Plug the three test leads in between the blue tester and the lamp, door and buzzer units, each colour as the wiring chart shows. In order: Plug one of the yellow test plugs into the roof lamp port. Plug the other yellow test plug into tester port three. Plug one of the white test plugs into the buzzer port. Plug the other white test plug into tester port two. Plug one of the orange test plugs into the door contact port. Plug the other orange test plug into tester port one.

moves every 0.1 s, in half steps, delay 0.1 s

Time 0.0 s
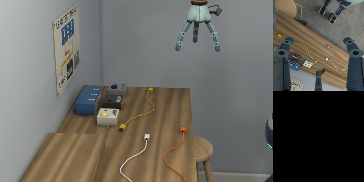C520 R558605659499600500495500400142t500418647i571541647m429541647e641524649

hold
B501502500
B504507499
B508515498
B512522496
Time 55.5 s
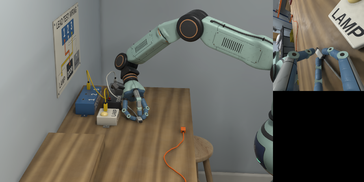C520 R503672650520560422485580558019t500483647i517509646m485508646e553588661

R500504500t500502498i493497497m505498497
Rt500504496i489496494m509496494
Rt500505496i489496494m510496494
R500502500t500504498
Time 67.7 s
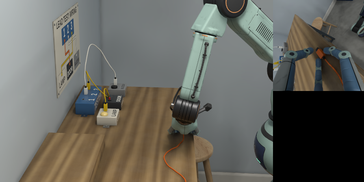C520 R543671623507561579495580440031t500476646i521512646m480512646e567555594

R500504500t500503501i497499501m503499501
R500504500t500504501i492497501m504499501
R502506501t500504500i496499500m504499500
Rt500505500i495499500m505499500
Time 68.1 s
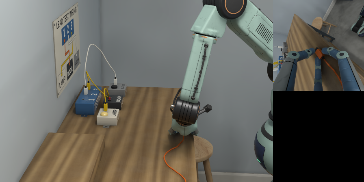C520 R543672623506561579495580440022t500481647i517508647m483508647e567555594

R500504500t500505500i499501500m501502500
Rt500505500
Rt500505500
Rt500505500
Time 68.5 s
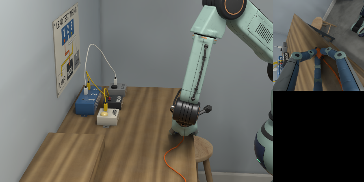C520 R543673623506561579495580440014t500488647i515506647m484506646e566556593

Rt500505500
Rt500505500
Rt500502499i497501499m503502499
Rt500504497i492498497m508499497
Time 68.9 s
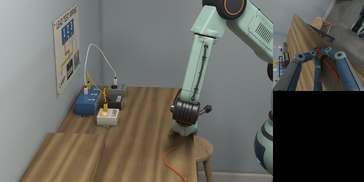C520 R543673623506561579495580440010t500492646i514506646m485506646e566556593

Rt500508495i487495494m513496495
Rt500509495i486494493m514495494
R500502500
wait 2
R500500500i487496494
R500494500
R500480500497502505500
R498466504496504514500
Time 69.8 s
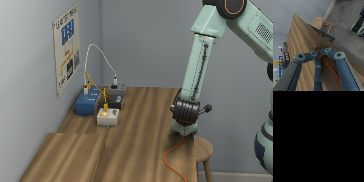C520 R543671623506561579493579439007t500495645i513506646m485506646e568554594

R488454521491510524500t500505497i486494493m513495493
R474452541486514531500
R461464566481516536500
R452482579481518537500
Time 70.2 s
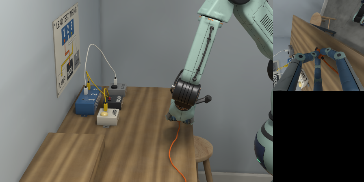C520 R539663629500568573474571434007t500495645i513506646m485505646e574546601

R449490582481520537500
R448492584479520536500
R449492587479520536500
R449492587478520534500i485495492m514496493
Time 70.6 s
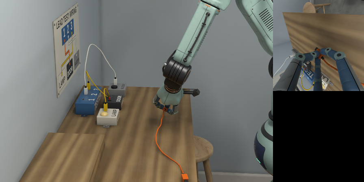C520 R528661647490577562447549431007t500495645i513505646m486505646e579540614

R447492586478520534500
R448494584476522533500
R448494584473522534500t500504498i486496493
R445492581473524534500
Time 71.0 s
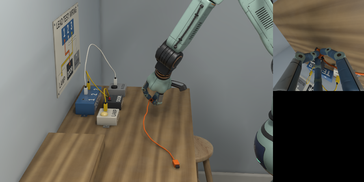C520 R517659666480584550427521435007t500495645i513505646m486506646e581539625

R443488571470526532500
R440484558467528533500
R440480545467528533500i485496492m514496493
R444480531467526529500
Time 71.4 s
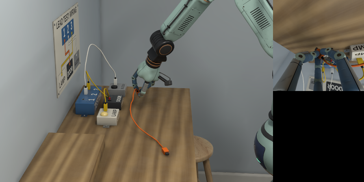C520 R502656680466588534413484453007t500495645i513506646m486506646e580541635

R445480528467526529500
R447480524466526526500m514497493
R448482522465526524500
R443484524462528524500
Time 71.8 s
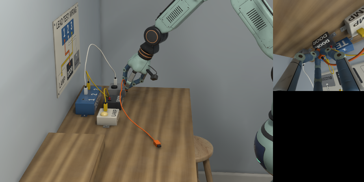C520 R492652685456587521411461475007t500495645i513505646m486506646e579543640

R443488524461526524500
R447506520464522521500i485497492
R458524514474516514500t500503498m514496493
R475532506486508507500
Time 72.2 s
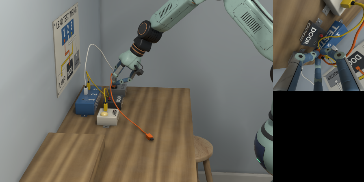C520 R479652689444583506417444505007t500495645i513506646m486506646e573551648

R489530499
R496518498t500503499
hold
hold
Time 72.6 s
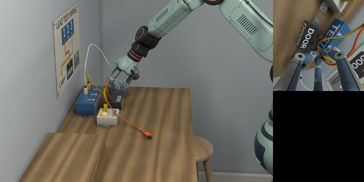C520 R477656690444582505418443506008t500494645i513506646m486506646e571553650

hold
R501502498
R503506499
R503508499
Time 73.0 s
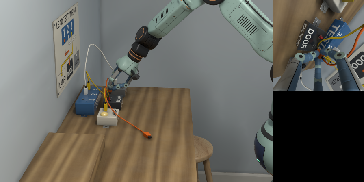C520 R477657689444582505418443507008t500495645i513506646m486506646e571553650

R503510499498502499500i484497493
R503510499
R503510499m515496493
R501508498i484497492
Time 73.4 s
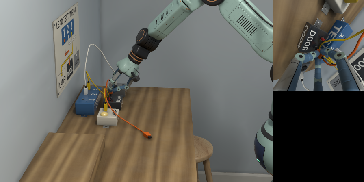C520 R478659689444583505418444508008t500495645i513506646m486506646e570554650

R500508500
R500508500
R500508500
R500508500t500502499
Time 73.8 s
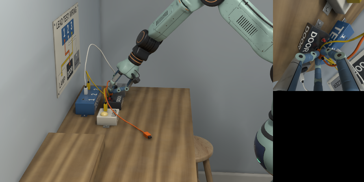C520 R478660689444583505418444508007t500495645i513507646m485506646e570555650

hold
Ri485495492
R498500499m516496492
hold
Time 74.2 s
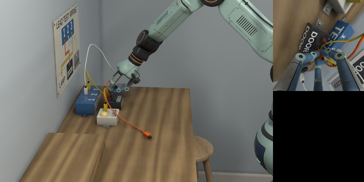C520 R478660689444582505418443508007t500495645i513507646m485506646e570555651

hold
R500502500
hold
hold
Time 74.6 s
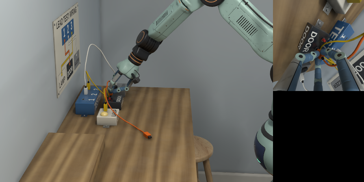C520 R478660689444583505418444508007t500495645i513507646m485506646e570555650

Rt500503499i481494490m519495490
R500504500t500506497i479492487m522493487
R500508500i478492487
R499510497
R499512497i479493488m522494488
R500514500
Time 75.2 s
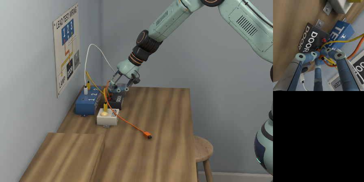C520 R478660689444582505418443508006t500496645i513507646m486506645e570555651

Rt500504498
hold
Ri479492487
hold
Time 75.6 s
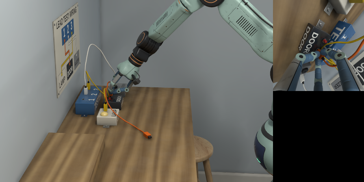C520 R478661689444582505418443508006t500497644i513507646m486507645e569555651

R498508499t500506497i475490484m526491484
Rt500509494i471488480m529489480
R498510499t500510494i471488479m530488479
R498512499i470488479
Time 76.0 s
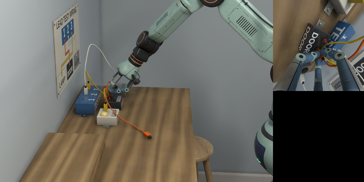C520 R478661689444582505418443508006t500497644i513507646m486507645e569555651

R498514499t500509495i471488480m529489481
R498516499
R498518499t500508495
R498520499
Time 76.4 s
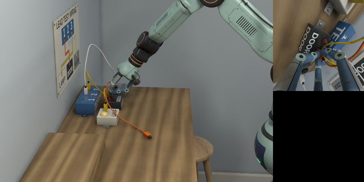C520 R478661689443582505418443508005t500497644i513507645m486507645e569556651

R498520499
hold
hold
R501508498t500506497i478490486m522491486
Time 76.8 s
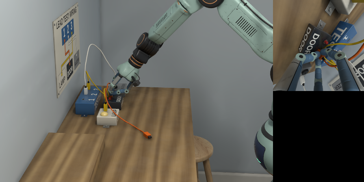C520 R478662689443582505418443508005t500497644i513507645m486507645e569556651

R501504498t500502499i492497496m508497496
R498502499t500499500i501500500m499500500
R501498498
R510482498t500498500i502501500m499501500
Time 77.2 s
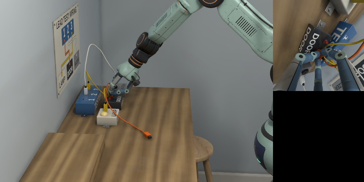C520 R478662689444583505418444508009t500496644i514507646m484507646e569556651

R521462498t500499500i500500499m501500500
R541438497495502497500t500489501i506504500m495504500
R558426494488504492500t500487501m495504500
R575440486476512480500t500476502i515509501m485510501
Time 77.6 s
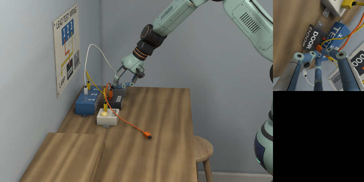C520 R486650688446584502417446511020t500488645i518510646m481510646e577547648

R581466471463520470500t500489502i504503501m496503501
R564492448457524460500t500486501i508505500m491506500
R538512423456526456500t500492500i504503500m498502500
R518522409457528454500t500493500
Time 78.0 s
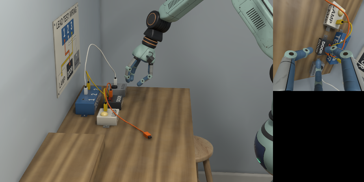C520 R500648677468593484411476538046t500470646i527515646m472516646e580544646

R508528402460528453500
R506528401463526452500
R506530401465526451500
R504530401469526448500
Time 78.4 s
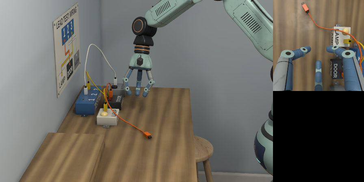C520 R503653658492593464418514555050t500467647i529517646m472517646e574549645

R504530401470524446500
R505530403473524448500
R507532404476522447500
R506528415480518453500
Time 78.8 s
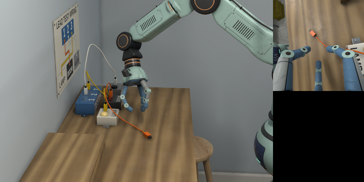C520 R505659636519582445443554562050t500467647i529517646m472517647e562560644

R503522431483514461500
R503516451487510470500
R502510466492506479500
R504506482496504489500
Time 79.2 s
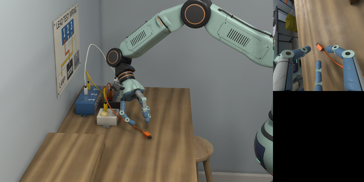C520 R506663622534568435466573559050t500467647i529517646m472517647e553572642

hold
R500500500
hold
R500502500t500505500i496498500m504497500
R504506495496500498500
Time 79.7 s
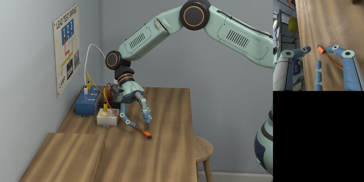C520 R506663620535566434469575559050t500467647i529517646m472517647e552573641

R509512489495500497500t500505500i496498500m504497500
R511518485493500497500t500505500i496498500m504497500
R511520485493500497500t500504500i496498500m504498500
R510524487493500497500i496498500
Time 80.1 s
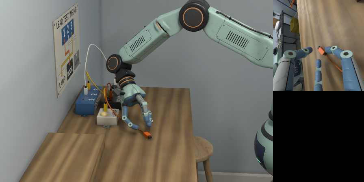C520 R508666618536563431471578555038t500474647i524514646m477513647e551576641

R509524491t500502499i497498499m503498499
R505522494498500499500t500506498i493496497m508496497
R502516496t500502499i498499499m502499499
R500512500t500504499i496497498m505497498
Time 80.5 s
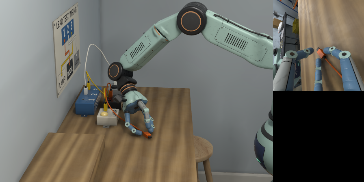C520 R509670616537560429472580553030t500477646i520512645m480511646e550578641

R500506500t500502502i495497502m501499502
R500504500
R500504500t500507501i494497502m505497502
R500504500t500505500i501501501m503499501
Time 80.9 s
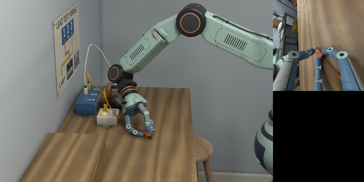C520 R509672616537560429472580553021t500481647i515509646m484509646e550579642

R501506498t500505500m499502500
Rt500501499i495499498m504500498
Rt500504497i490497496m508498496
Rt500507496i486494494m513495494
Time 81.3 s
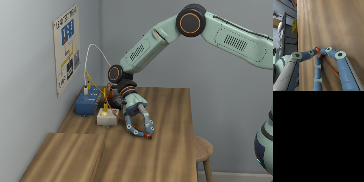C520 R509672616537560429472580553014t500487646i515506646m484506646e549580642

hold
Ri488496494
Rt500501499
hold
